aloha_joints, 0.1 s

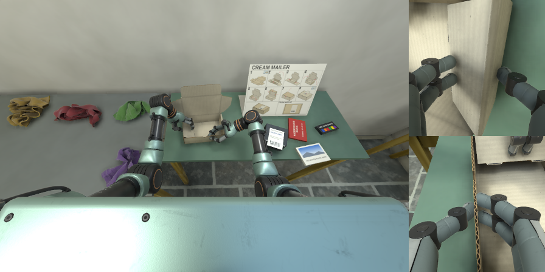R joints 16 -1 76 53 -95 -1, 490 -40 59, -6 81 -59, 100 8 0, 0, tips 0 -8 144, 12 6 146, -12 6 146. L joints 23 -6 78 16 -98 -78, 550 104 52, 4 -37 -93, -11 92 -37, 46, tips 0 32 145, 12 -32 147, -12 -31 147. Torso joints 766. Base. Head 0 60. Camera 120 0 711, 50 0 -87, 0 -100 0
[0.408, -0.113, 1.367, 0.278, -1.710, -1.367, 0.37, 0.000, 0.032, 0.145, 0.012, -0.032, 0.147, -0.012, -0.031, 0.147, 0.277, -0.020, 1.333, 0.926, -1.650, -0.017, 0.00, 0.000, -0.008, 0.144, 0.012, 0.006, 0.146, -0.012, 0.006, 0.146, 0.766, 0.000, 0.000, 0.000, 0.000, 1.047]

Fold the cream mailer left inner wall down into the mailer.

[0.409, -0.114, 1.362, 0.277, -1.708, -1.368, 0.36, 0.000, 0.031, 0.145, 0.012, -0.031, 0.147, -0.012, -0.030, 0.147, 0.277, -0.020, 1.328, 0.923, -1.650, -0.019, 0.00, 0.000, 0.014, 0.132, 0.012, -0.014, 0.135, -0.012, -0.010, 0.138, 0.766, 0.000, 0.000, 0.000, 0.000, 1.046]
